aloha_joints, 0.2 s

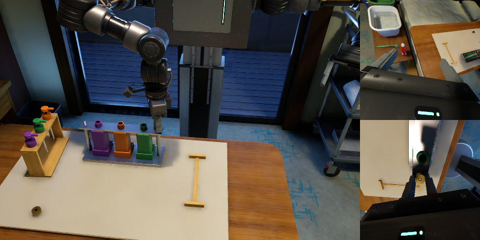R joints 100 15 -111 107 -70 3 71, 479 -112 157, 0 0 -100, -94 -34 -1, 24. L joints 58 93 -45 129 -50 -1 -75, 480 428 347, 69 -34 -64, -42 -91 3, 110. Torso joints 783. Base. Camera 1289 56 820, -79 -9 -61, -12 99 1
[1.009, 1.628, -0.779, 2.245, -0.867, -0.012, -1.306, 1.00, 1.739, 0.266, -1.933, 1.865, -1.218, 0.061, 1.239, 0.22, 0.783, 0.000, 0.000, 0.000]

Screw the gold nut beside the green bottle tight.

[1.011, 1.626, -0.775, 2.245, -0.873, -0.011, -1.304, 1.00, 1.736, 0.267, -1.925, 1.864, -1.228, 0.059, 1.753, 0.15, 0.782, 0.000, 0.000, 0.000]
